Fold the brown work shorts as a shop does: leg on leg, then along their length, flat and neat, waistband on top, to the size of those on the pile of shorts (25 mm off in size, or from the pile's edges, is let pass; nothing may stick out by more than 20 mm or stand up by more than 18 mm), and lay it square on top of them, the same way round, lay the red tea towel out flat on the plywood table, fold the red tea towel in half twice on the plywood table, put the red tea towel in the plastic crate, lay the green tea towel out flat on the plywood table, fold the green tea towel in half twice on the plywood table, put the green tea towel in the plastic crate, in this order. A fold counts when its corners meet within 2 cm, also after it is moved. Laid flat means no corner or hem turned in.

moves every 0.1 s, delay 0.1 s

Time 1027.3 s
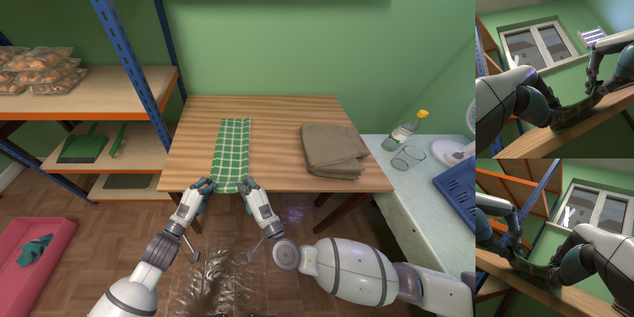C551 R505640326461549578486413548000t522548654i531565656m505563654e640615242 L476640326540549577485587452000t522453654i531437655m508436655e403638170 E500552

R501479510489500501500e505489513 L500479510489501500500
R501480511489501500500e505488516 L500480511489500500500
R501481511488501500500 L500480512488500500500
R502481512488500500500 L501481513488500500500
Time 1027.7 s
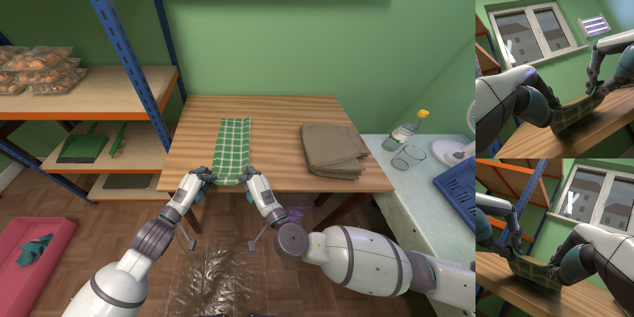C551 R506631330461561569487422561000t522548654i531565656m505563654e642610247 L476632330541561568485578439000t522453654i531437655m508436656e392636181 E500552

R502482513488500500500 L500482514489501501500
R502482514489500500500t504538482 L500482514489501501500
R501483514489501500500 L500482515488500501500
R501483515488501500500 L501483516488500500500e484493548
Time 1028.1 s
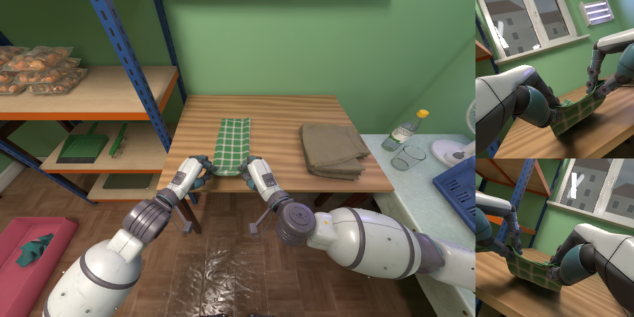C551 R506625334461571558487433573000t522548654i531565656m505563654e643605255 L476625335541571557484567428000t522453654i531436655m508436656e383635197 E500552

R501484517488501500500 L500484518488500500500e485492550
R501484518488500500500 L500484519489501500500
R501485519488500500500e501478527 L501484519488501501500
R502484519489500501500 L500484520488500501500
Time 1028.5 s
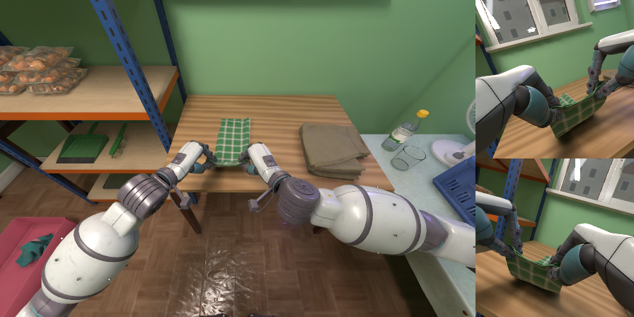C551 R506619341461580546488446583000t522548654i531565656m505563654e643598264 L477619341541580544484554418000t522453654i531436655m508436656e378632217 E500552

R502486518489500500500 L501486519489500500500
R502489517490500500500 L501488517491501500500
R501490514492501500500 L501490514493501500500
R501493510495501500500 L500492511494500500500
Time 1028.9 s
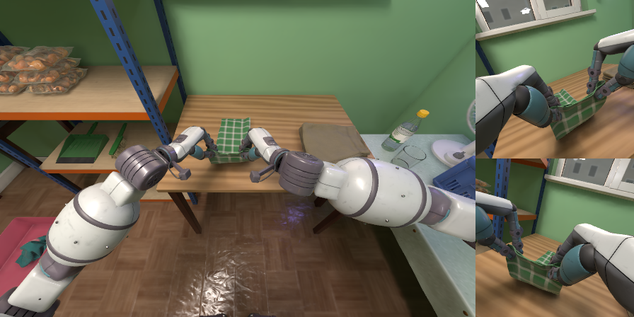C551 R507613348461586534488459590000t522548654i531565656m505563654e642590274 L477613348541586532483541411000t522452654i531436655m508436656e376629235 E500552

R501496505497500500500
hold
hold
hold
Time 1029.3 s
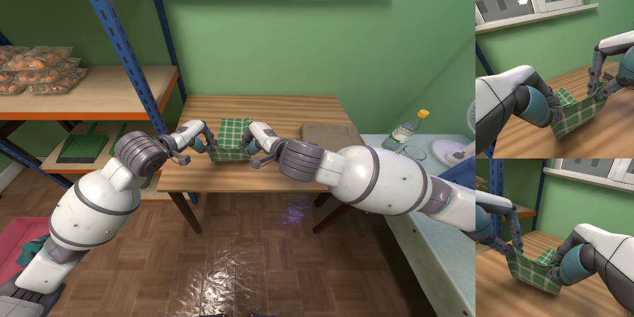C551 R507612350461587529489464593000t522548654i531565656m505563654e642588276 L477612351541587527483536408000t522452654i531436655m508436656e377628241 E500552

hold
hold
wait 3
B502500500
B511500500
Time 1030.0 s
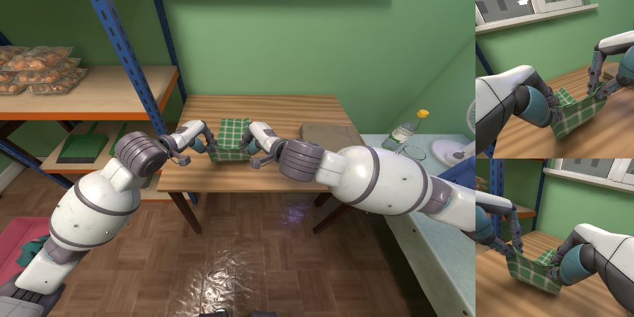C551 R507611350461587530489464592000t522548654i531565656m505563654e642588276 L477611351541587527483537409000t522452654i531436655m508436656e377628241 E500552

B526500500
B541500500
B549500500
B546500500
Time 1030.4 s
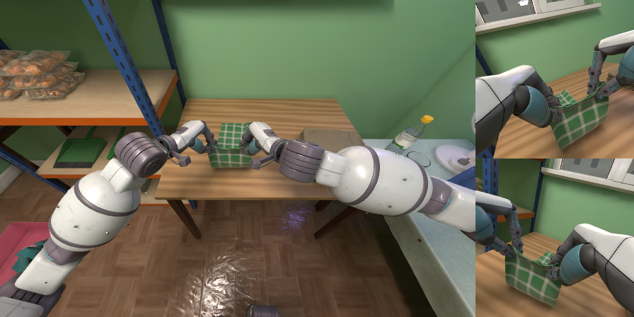C551 R507611350461587530489463592000t522548654i531565656m505563654e642589275 L477611351541587528483537409000t523453654i531436656m508436656e377628240 E500551

B533500500
hold
hold
hold
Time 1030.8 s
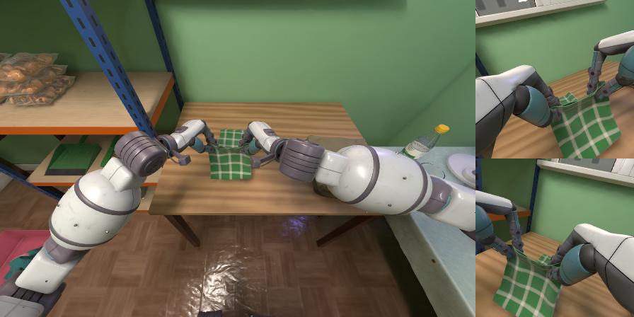C551 R507612350461587529489464593000t522548654i531565656m505563654e642588275 L477612351541587526483536408000t523452654i531436655m508436655e377627240 E500552

hold
hold
hold
hold
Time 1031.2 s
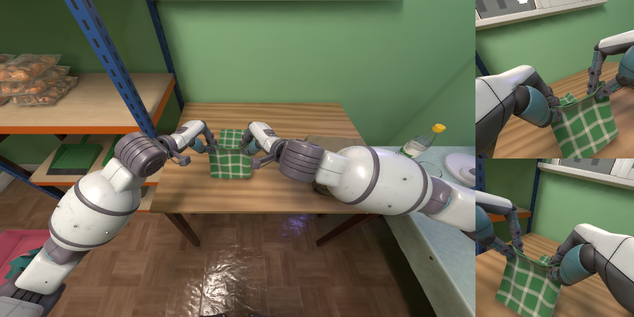C551 R507612350461587530489464592000t522548654i531565656m505563654e642588276 L477612351541587527483536408000t523452654i531436655m508436655e377628241 E500552

hold
R500499499
hold
hold
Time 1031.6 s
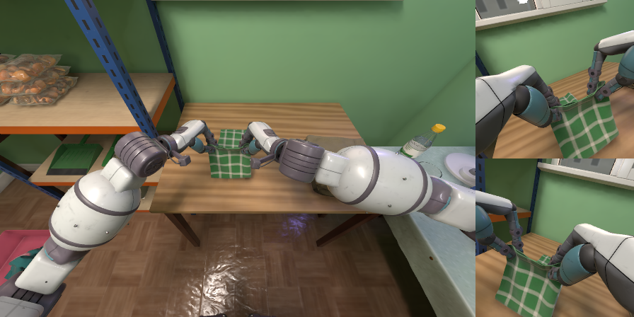C551 R507611350461587530489463592000t522548654i531565656m505563654e642588277 L477611351541587527483537409000t523452654i531436655m508436655e377628242 E500552

hold
hold
hold
R501499502497500500500 L500499503497500500500
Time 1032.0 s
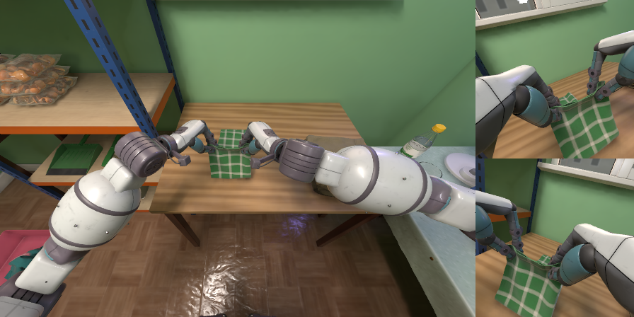C551 R507611350461587530489464592000t522548654i531565656m505563654e642588276 L477611351541587527483537409000t523452654i531436655m508436655e377628241 E500552

R501499506494500500500 L501499507494500500500
R502498511491500500500 L502498511491500500500
R502499514489501500500 L502498514489501501500
R503498516488501501500 L501497516488501501500
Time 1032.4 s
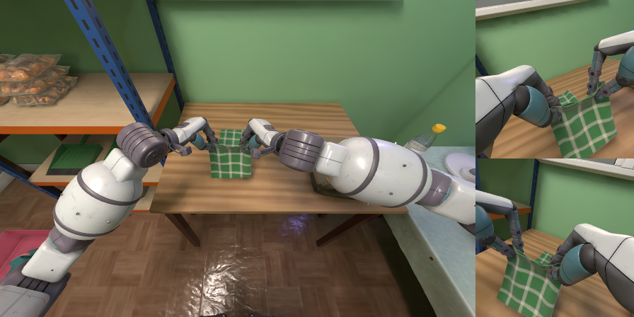C551 R508611353461589522489472595000t522548654i531565656m505563654e641586279 L478611354541589519483528406000t523452654i531436656m508436655e378626247 E500552

R502498516487500501500 L501497518488501501500
R503498517487500501500 L502498518487500501500
R503499518487500500500e494486516 L502499519487500501500
R504500520488501500500e493487516 L502499520488500500500
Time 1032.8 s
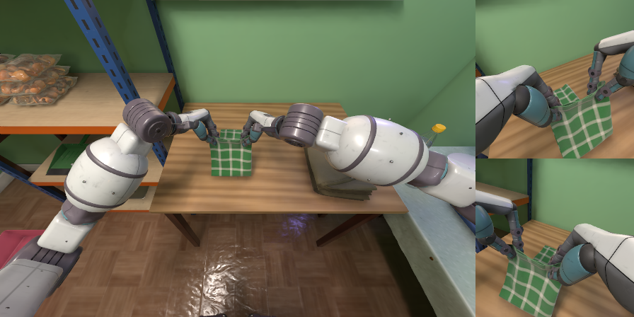C551 R508611359460591506490489599000t522548654i531565656m505563654e639582285 L479611360540592502481511402000t523452654i531435656m508436655e381622261 E500552

R503500521488501500500e492489516 L502500521488501500500
R503502522488501500500e491492515 L502501523488501501500
R503503523489500501500 L502503525489501501500
R503506525489500501500 L501506527489500501500
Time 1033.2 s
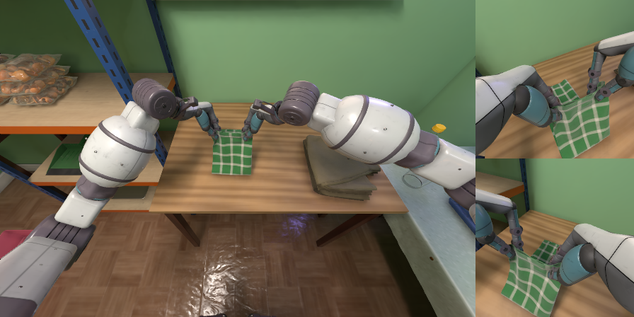C551 R509611367460591491491506599000t522548654i531565656m505563654e636577291 L480611368539591486480494402000t523452654i531435656m508439654e386618274 E500552

R503509527489501501500 L502509527489500501500
R503510528489501500500 L501510528490500501500
R503511528490501500500 L501511529490500501500
R502512527490501500500 L501512528490500501500
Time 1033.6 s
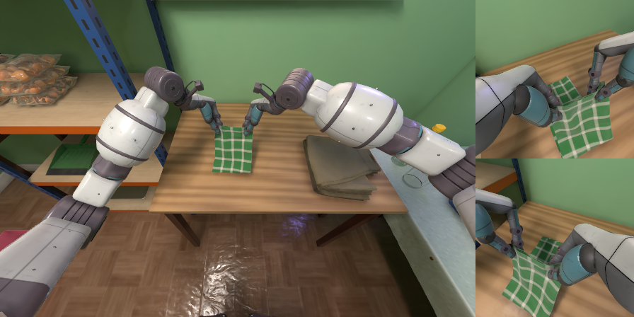C551 R510614377459588477491522597000t522548654i531566656m505563654e630577297 L481615378538588472480479404000t523452654i531435656m508439654e393614285 E500552

R502513526490501501500e483498515 L501512526491501501500
R503514524491500501500 L501513525492500501500
R503514523492500500500 L501514524492500501500
R503517522493501500500 L501516523492500501500
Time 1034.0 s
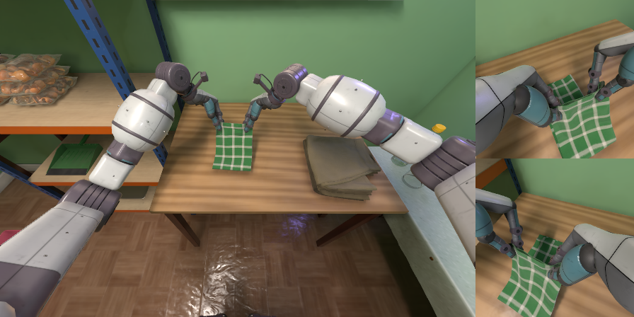C551 R511619386458583465491535593000t522549654i531566656m505563654e623576303 L481619389537584460479466408000t523452654i532435656m508439654e400610294 E500552

R503518522493501500500 L501517523493500500500
R503519522493501500500 L501518522493500501500
R502519521492501500500 L501519521493500501500
R502520521492501500500 L501519521493500501500
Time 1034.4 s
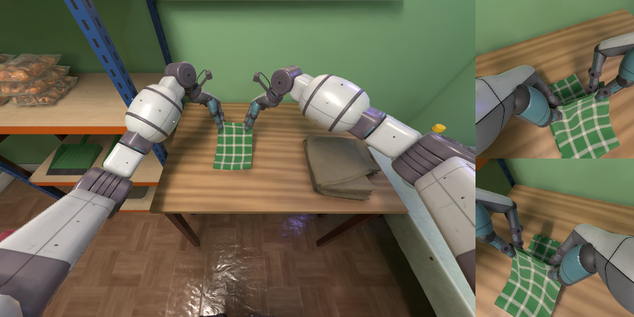C551 R511626395457579456492545589000t522549654i531566656m505563654e615578308 L482626397536579450479455413000t523452654i532435656m508439654e408605302 E500552

R502521520493500500500 L501520521493500501500
R503520519494500500500 L501520520494500501500
R503520518495501500500 L500520518495500501500
R502520516496501500500 L501519516496500501500
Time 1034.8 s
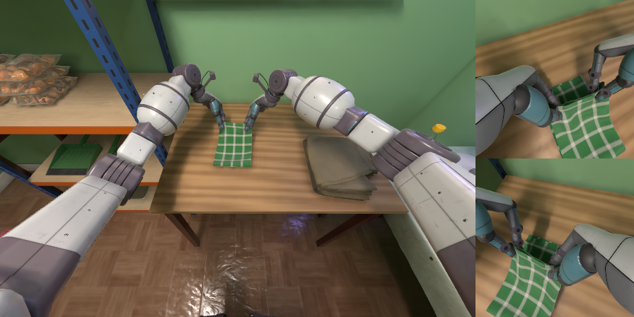C551 R512634402456574448492554584000t522549654i531566656m505563654e605580313 L483634405535574442478446419000t523452654i532435656m508439654e416600309 E500552

R502518514496500500500 L500517514496500501500
R502515511497500500500 L500514511
R502511508 L500510508499500500500
R501506503 L500505504
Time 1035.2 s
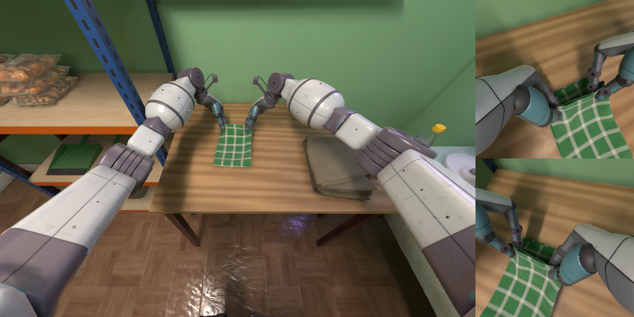C551 R512640407455570445492558581000t522549654i531566656m505563654e597581316 L483640410535571438479442422000t523452654i532435656m508439654e424595314 E500552

R501502500500500499500
hold
L499500500
hold
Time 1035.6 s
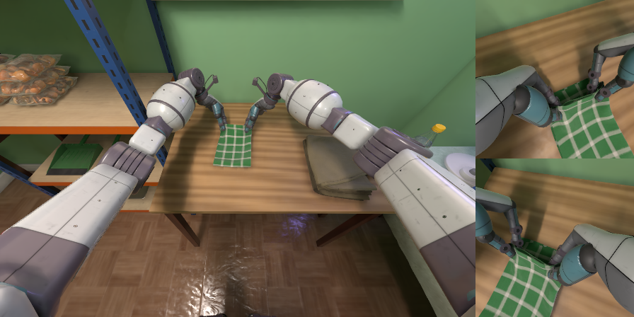C551 R512641408456570444492559581000t522549654i531566656m505563654e595581317 L483641411535570438478442422000t523452654i532435656m508439654e425594315 E500552

R501502501 L499502502499500500500
R501503503499500500500 L499503503
R502505504e496498503 L499504504499500501500
R502506504499501500500e496498503 L499505504499500501500
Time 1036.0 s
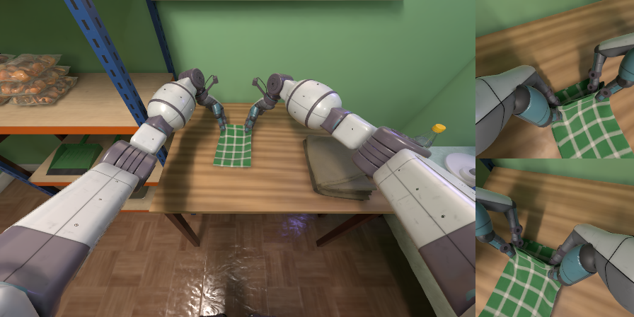C551 R512642409456570444492559580000t522549654i531566656m505563654e594581317 L483642411535570437479441422000t523452654i532435656m508439654e426594316 E500552

R501507504499501500500 L499505504498500501500
R501506503498500500500 L499505504
R500506502 L499505503499500500500
R501504502499500500500 L499504502
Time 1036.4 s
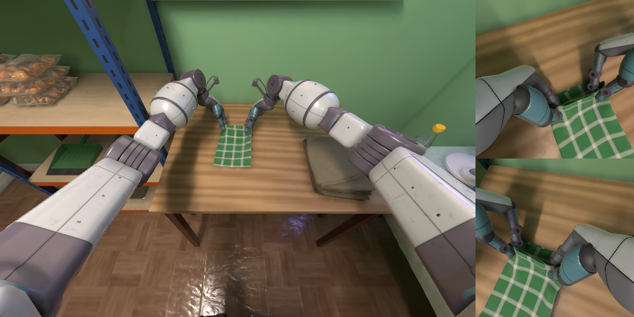C551 R513644410455569443492561579000t522549654i531566656m505563654e592581318 L483644413534569436479439424000t523452654i532435656m508439654e429591318 E500552

R501503501
hold
hold
hold
R501500499m502490495 Lt503463482m499510494
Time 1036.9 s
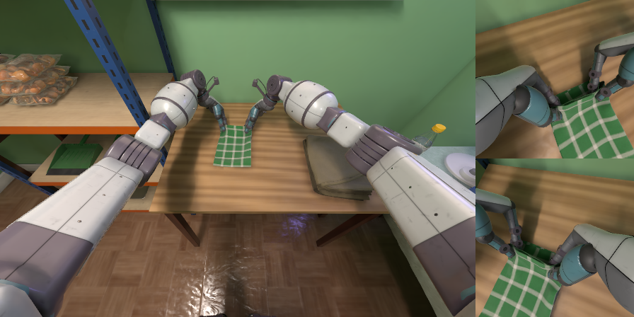C551 R513645411455568443492561579000t522549654i531566656m505563654e591581319 L483645413534569436479439424000t523452654i532435656m508439654e430591318 E500552

R501499498t502526489i498481492m501496497 L499499499t501474489i497519492m499503497
R501498497t500505497i499499498m500508500 L499497498t499495496i498498499m499490500
R501498496t499489500i499513500m500515501 L498496497t499510500i499493498m500485501
R501497496t499486500i499512498m500515501 L498496496t499514500i501488499m500482502
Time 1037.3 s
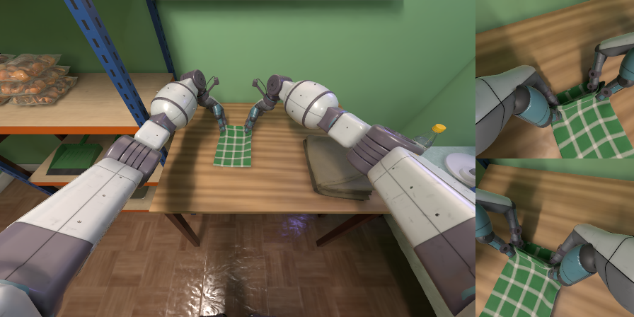C551 R513644410455568443493561579000t522549653i530568656m506566654e591581318 L483645412534569436479439424000t522451653i529433656m506437653e429591318 E500552

R501497496t499485501i500513499m500511501 L498497496t499515501i501485499
R500498497t500494500i500505499m500508500 L499497497t499506500i500492500
R500498497t500499500i500501500m500506500 L499498497499500500500t500501500
R500498497 L500497497
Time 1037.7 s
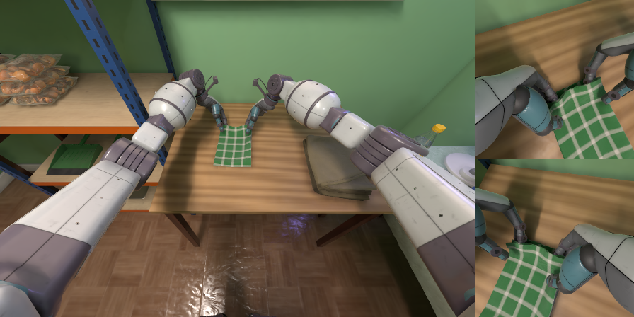C551 R513643409455569443493561579025t521535653i530581654m506580654e593581318 L482643411534569436479439424025t521465653i530419654m506420654e427593317 E500552

R501497497t500501500m500503501 L500497497t500499500i500501500
R500498497m500501501 L500497497m500501500
R500498498m500499501
Rm500497500
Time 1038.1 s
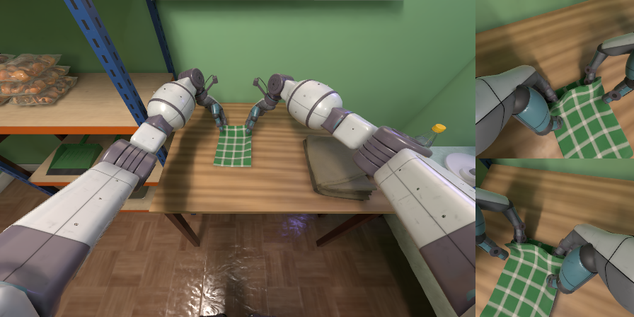C551 R513642407455568443493561579025t521536653i530580654m506584655e595581317 L482642410534568435479438424024t521464653i530420654m506419655e426593316 E500552

Rm500497500
L500499500
Rm500499500
hold
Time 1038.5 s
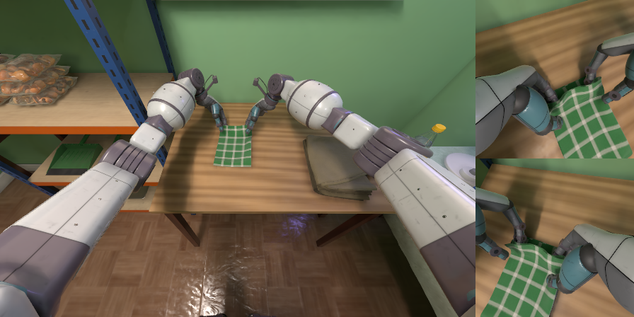C551 R513642407455568443493561579024t521536653i530580654m506581655e595581317 L482642410534568435479438424024t521464653i530420654m506420655e426593316 E500552

hold
R500500502 L500500502
R500500505 L500500506501500500500
R500499509501500500500 L501499510
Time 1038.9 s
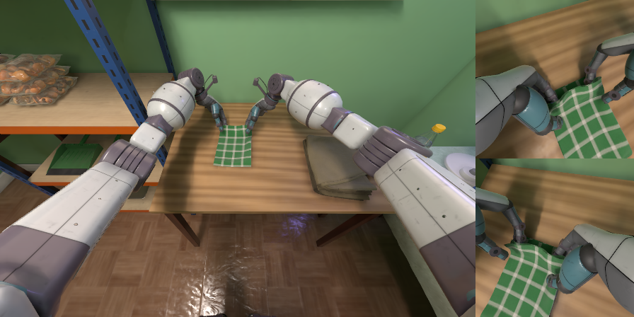C551 R513642408455568443493561579024t521536653i530580654m506580655e595581317 L482642410534568435479438424024t521464653i530420654m506420655e426593316 E500552

R501499513502500500500 L501500512501500500500
R501499514503500500500 L501499514502500500500
R501499514503500500500 L500499515504500500500
R501498514504500500500 L501498514505500500500
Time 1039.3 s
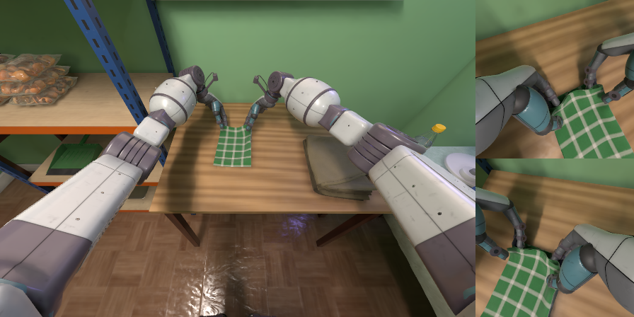C551 R513641412455570444492559580024t521536653i530580654m506580655e592580319 L482641415534570437479440423024t521464653i530420654m506420655e429589319 E500552

R501498514505500500500 L501498514505499500500
R501497514506500500500 L501497514506499500500
R501497514506500500500 L501497514506500501500
R501495514506500500500 L501495513506500501500
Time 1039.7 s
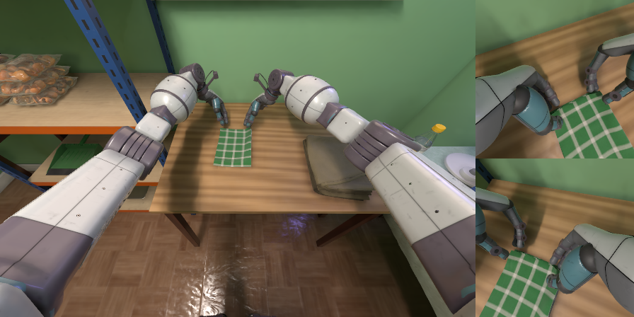C551 R514641419455573449492554584024t521536653i530580654m506580655e589579320 L483641421535574442479446418024t521464653i530420654m506420655e432586321 E500552

R500493512507500500500e504494501 L501492512507500500500
R501491508507501500500 L500491508508500500500
R501489504508501500500 L500489505508500500500
R500488502508500500500 L500488502508500500500
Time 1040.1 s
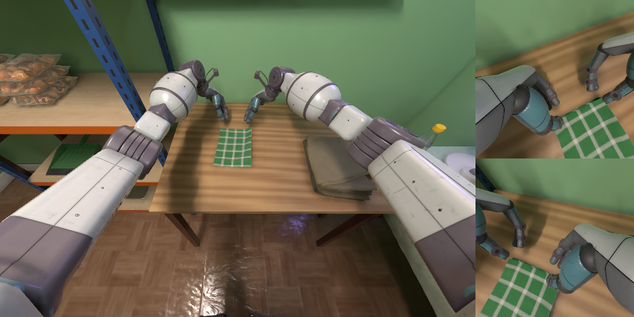C551 R514638423455578456492546589024t521536653i530580654m506580655e590577320 L483638426534579450479454414024t521464653i530420654m506420655e431585321 E500552

R500486501508500500500 L500487501508500500500e483509493
R500486501507500500500 L500486500507500500500
R500486500507500500500 L500485500506500499500
R500488500506500500500 L501488499505500499500
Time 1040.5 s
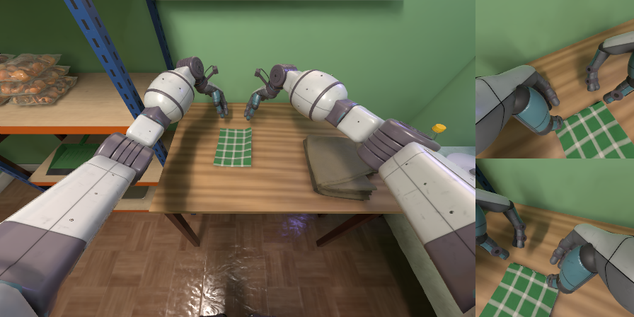C551 R514632424455582465492536593024t521536653i530580654m506580655e596577318 L483632427533585458479463409024t521464653i530420654m506420655e425589318 E500552

R500490499504500501500 L500491500504500500500
R500494500 L500494500
R500498500 L500497500501500500500
R499500500500500500500 L500500500
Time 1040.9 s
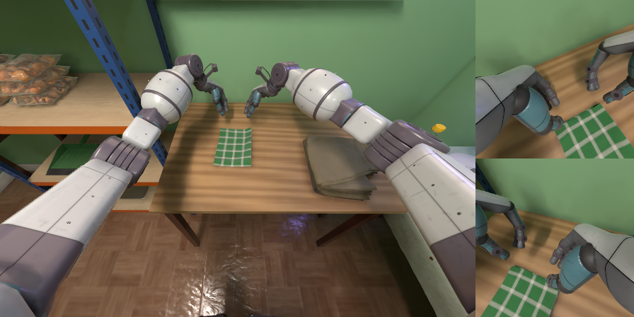C551 R514629424455584469492531595024t521536653i530580654m506580655e600576317 L483629427534586463479468408024t521464653i530420654m506420655e422591317 E500552

hold
hold
E490497
E469490
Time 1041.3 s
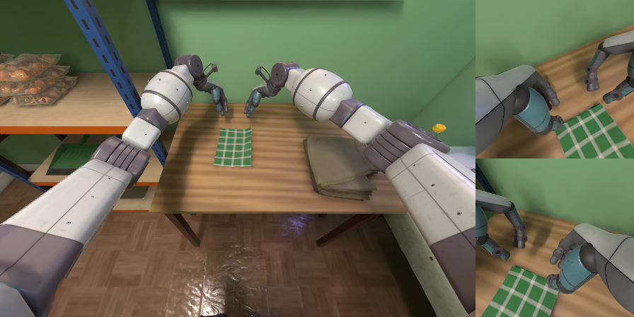C551 R514629424455584469492531595024t521536653i530580654m506580655e600576317 L483629427534586463480468407024t521464653i530420654m506420655e422591316 E500552

E438480
E405470
E376460
E353453
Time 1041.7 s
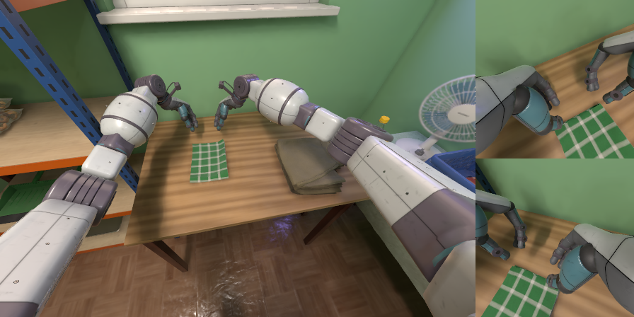C546 R465631420464584459469531590024t521536653i530580654m506580655e575578338 L434631415542586472503468405024t521464653i530420654m506420655e403593292 E486547

E340448
E337447
E345450
E363456
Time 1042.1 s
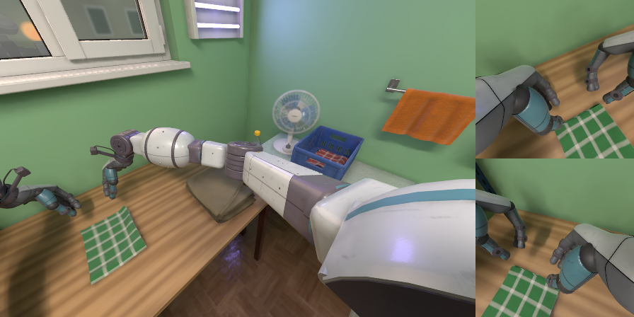C534 R357635357496584446421531553024t521536653i530580654m506580655e494583358 L335635335550586503560468426024t521464653i530420654m506420655e384597218 E449535

E390464
E424475
hold
hold
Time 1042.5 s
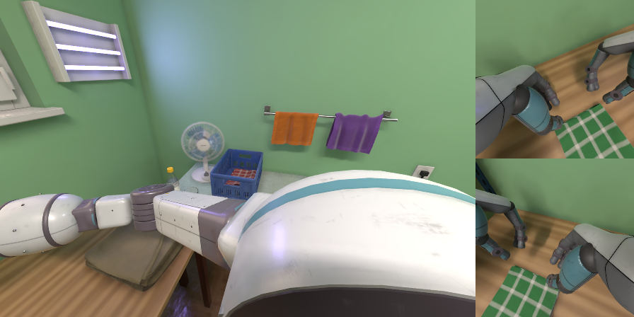C526 R314639280520584449406531513024t521536653i530580654m506580655e437587340 L304639251544586525586468460024t521464653i530420654m506420655e399601167 E423527

hold
hold
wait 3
E505502
E523508
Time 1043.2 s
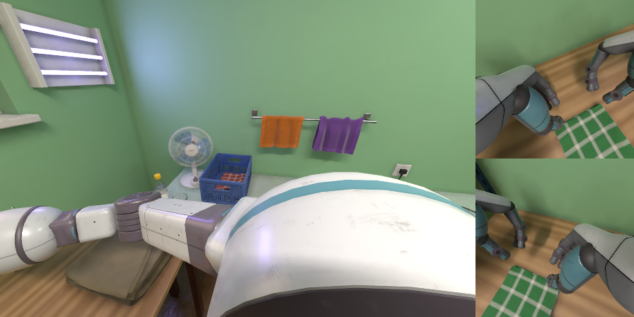C525 R312639273522584450405531510024t521536653i530580654m506580655e433587338 L304639243543586527587468463024t521464653i530420654m506420655e401601163 E420526

E552519
E585531
E616542
E641551
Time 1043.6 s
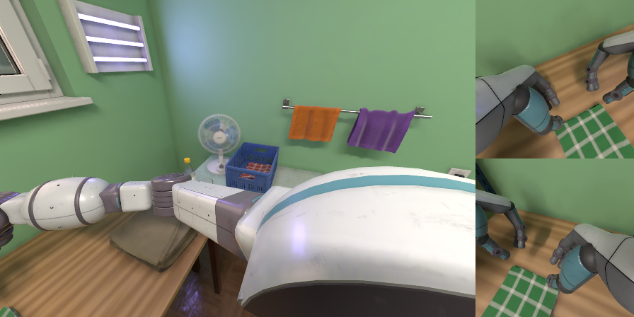C530 R326637312511584446410531530024t521536653i530580654m506580655e459585350 L312637285547586517577468445024t521464653i530420654m506420655e390599186 E433530

E657556
E663558
E658557
E643552
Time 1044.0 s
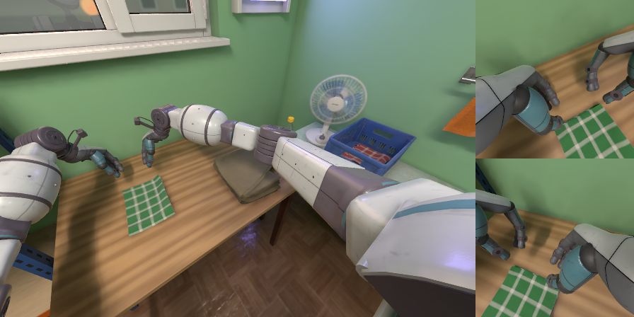C543 R412632401477584450444531577024t521536653i530580654m506580655e540580353 L384632387548586486530468410024t521464653i530420654m506420655e388594261 E469543

E619543
E587531
E552518
hold
